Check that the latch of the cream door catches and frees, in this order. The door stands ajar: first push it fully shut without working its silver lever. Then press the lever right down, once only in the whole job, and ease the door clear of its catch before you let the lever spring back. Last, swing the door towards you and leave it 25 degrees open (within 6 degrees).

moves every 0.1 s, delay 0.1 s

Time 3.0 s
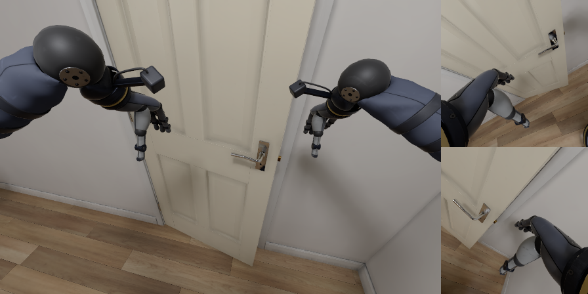C536 R563574356500600500521500598096t515488623i521606624m504606625r487607622l472604602e612554279 L460562337500600500479500402096t515512623i521394624m504394625r487393622l472396602e384549296

hold
R500502500 L500501500
R500506500e500506500 L500506500e500506500
R500511500e500512500 L500512500e500512500
R500517500e500517500 L500517500e500517500
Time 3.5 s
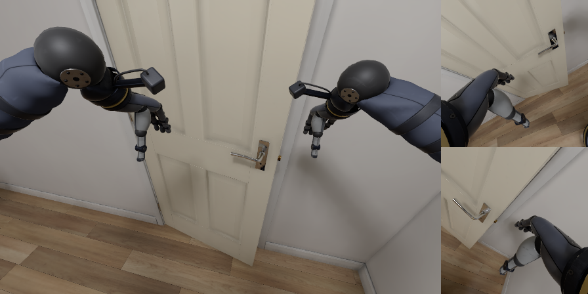C536 R563574356500600500521500598096t515488623i521606624m504606625r487607622l472604602e612555279 L460562337500600500479500402096t515512623i521394624m504394625r487393622l472396602e384549296

R500522500e501520499 L500521500e500519499
R500526500e501524499 L500526500e499524499
R500524500e500524500 L500525500e500524500
R500522500e500522500 L500522500e500522500
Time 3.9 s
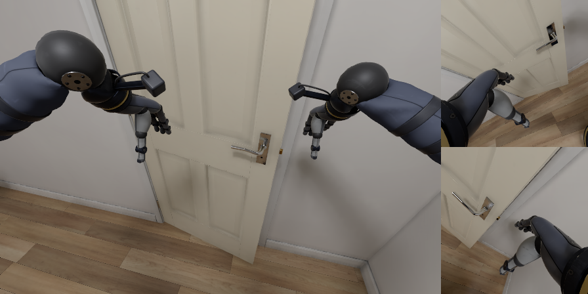C536 R563576356500600500521500598096t515488623i521606624m504606625r487607622l472604602e612555279 L460563337500600500479500402096t515512623i521394624m504394625r487393622l472396602e384550295

R500520499e500521500 L500520499e500520500
R500519499e500519500 L500519499e500519500
R500518500e500517500 L500518500e500518500
R501518500e500518500 L500518500e500518500
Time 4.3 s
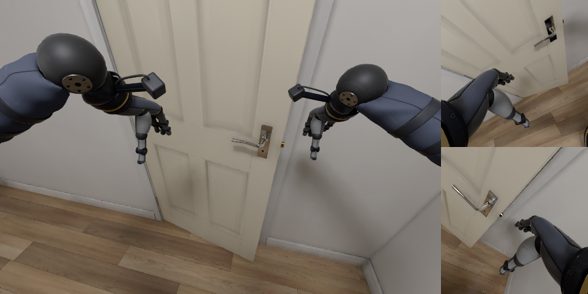C536 R563576356500600500521500598096t515488623i521606624m504606625r487607622l472604602e613555279 L460564337500600500479500402096t515512623i521394624m504394625r487393622l472396602e384550295

R501518500e500518500 L500518500e500518500
R500518500e500518500 L500518500e500518500
R500518500e500518500 L500517500e500518500
R500518500e500519500 L500518500e500519500
